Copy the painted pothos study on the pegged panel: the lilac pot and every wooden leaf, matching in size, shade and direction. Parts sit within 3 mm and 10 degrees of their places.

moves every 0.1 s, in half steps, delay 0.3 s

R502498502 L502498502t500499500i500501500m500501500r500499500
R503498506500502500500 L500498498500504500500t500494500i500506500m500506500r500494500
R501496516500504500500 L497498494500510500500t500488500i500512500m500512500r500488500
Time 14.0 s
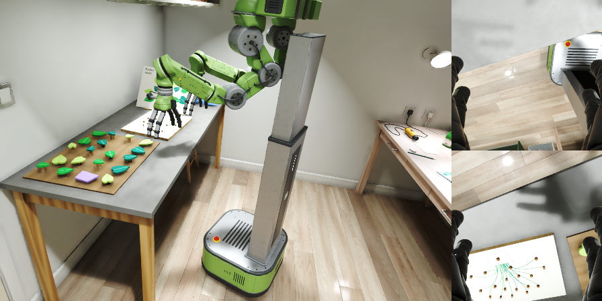C527 R471629610500600500450500413126t518426647i518574647m482574647r482426647e545583625 L447622519500600500550500587126t518574647i518426647m482426647r482574647e515587543

R500496526500508500500 L492498489500518500500t500489500i500511500m500511500r500489500
R499494533500510500500 L485498484500528500500t500491500i500511500m500511500r500489500
R497492543500512500500 L480498479500534502500t500494500i500511500m500511500r500489500
R496490553500514500500 L480498477500536502500t500495500i500511500m500511500r500489500
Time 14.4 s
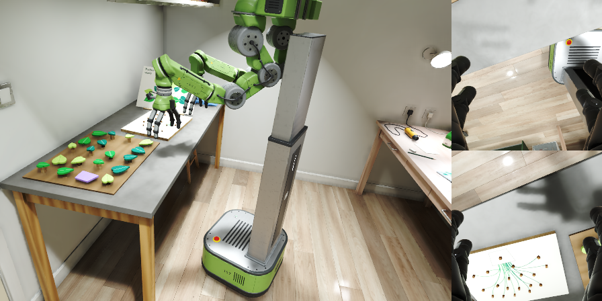C527 R470629613500600500448500415126t518426647i518574647m482574647r482426647e544582626 L445622518501600500556500583109t518563647i518437647m482437647r482563647e513587542

R497488559500516500500 L480498477498538500500t500495500i500511500m500511500r500489500
R500488563500518500500 L480496479498538500500t500493500i500511500m500511500r500489500
R502488564502518500500 L480496479500536502500t500492500i500504500m500504500r500496500
R504488566502518502500 L482498477500536502500t500492500i500504500m500504500r500496500
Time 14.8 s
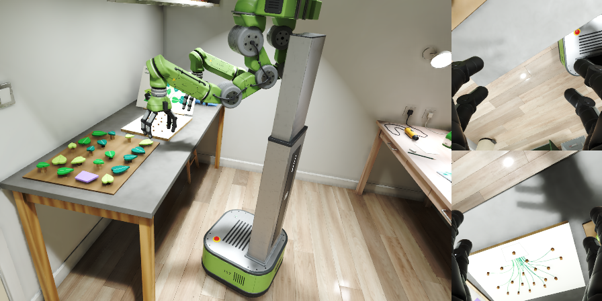C527 R469627624500600499439500421126t518426647i518574647m482574647r482426647e544582629 L441623513501600500576499565089t518555647i518450647m482450647r482550647e508585540

R506488564500518502500 L482498477500536502500t500491500i500504500m500504500r500496500
R508490564500520500500 L480498477498538500500t500501500i500506500m500506500r500494500
R510490563502518500500 L480498477498538500500t500491499i500520497m500520497r500480497
R510490565502518500500 L480498477500536502500t500498500i500501500m500501500r500499500
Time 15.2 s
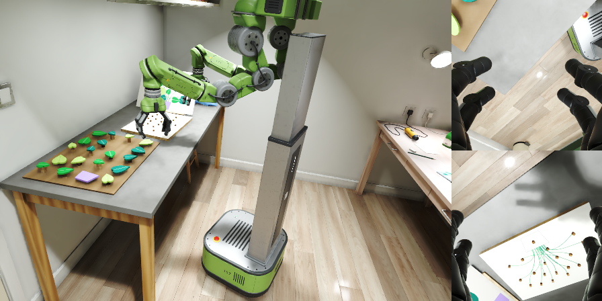C527 R469625637499600499429499430126t518426647i518574647m482574647r482426647e544581632 L436622508500600501591500542072t518545647i518457647m482457647r482543647e503584537

R514490565500518500500 L482498477500536502500t500492499i500506499m500506499r500494499
R516488564500518500500 L482498477498538502500t500501500i500491501m500491501r500509501
R520488564502518500500e500498510 L482498477498538500500t500501500e480484487
R522490563502518500500 L482498477500536500500
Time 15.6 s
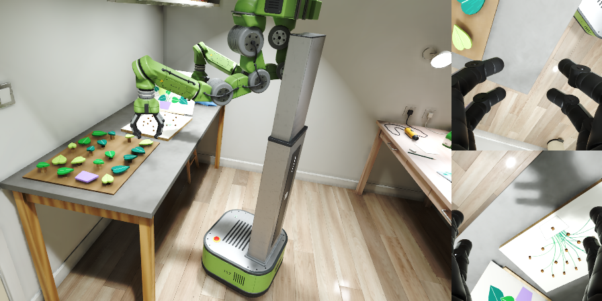C527 R471623651500600499420499440126t518426647i518574647m482574647r482426647e544580636 L431623503500600500599500516058t518540647i518466646m482466646r482534646e498582534

R524492561500520500500 L482496477500536502500
R524492561500520500500 L482498477500536502500
R526490561502518500500 L482496475498538502500
R530490560502518500500 L482498475498538500500
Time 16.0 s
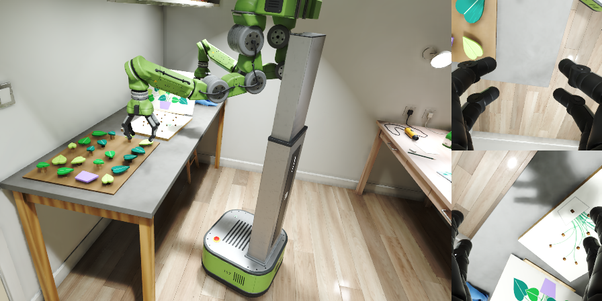C527 R475621664500600500412499452126t518426647i518574647m482574647r482426647e545580640 L427623498500600500599500488064t518540647i518460647m482460647r482540647e493579531

R531492558500518500500 L484498476498536500500
R533492557500518500500 L482496477500536502500
R535492557500518500500 L484498474500538502500
R537492555502518498500 L484498474500538500500
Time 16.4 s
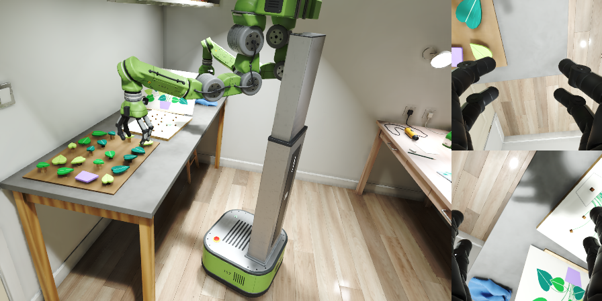C527 R480619677499600500407499464126t518426647i518574647m482574647r482426647e546579643 L422623492500600500592500461064t518540647i518460647m482460647r482540647e489576528

R541492554502520498500 L484496474498536500500
R541494552500520500500 L482496475498536502500
R543494552500518500500 L484498474500536502500
R545494552502518500500 L484498474500538500500
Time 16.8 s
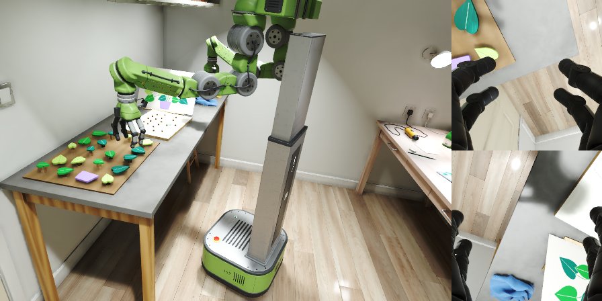C527 R488617689500600500403500477126t518426647i518574647m482574647r482426647e548578646 L418622487501600500578500437064t518540647i518460647m482460647r482540647e484573524

R546494549502518500500 L484498476498538500500
R548494547500518500500 L484496474498536502500
R550494545500518500500e506500509 L486498474500536502500e483480482
R552496544502518500500 L486498474500536502500
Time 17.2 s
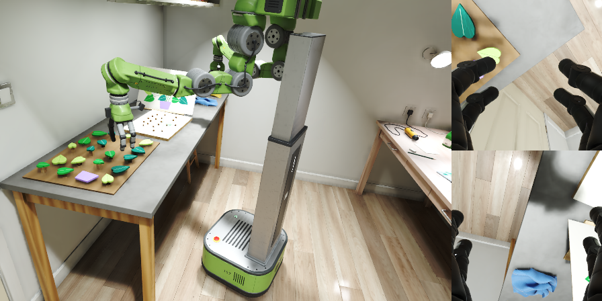C527 R496616700500600500400500491126t518426647i518574647m482574647r482426647e550577649 L414623481501600500558500418064t518540647i518460647m482460647r482540647e479570520

R551496542500520500500 L486498474498536502500
R555498540500520498500 L486498474498538500500
R555496538500518498500 L484498474498538500500e479494481
R554498536500516500500 L484500474500536502500e479496481
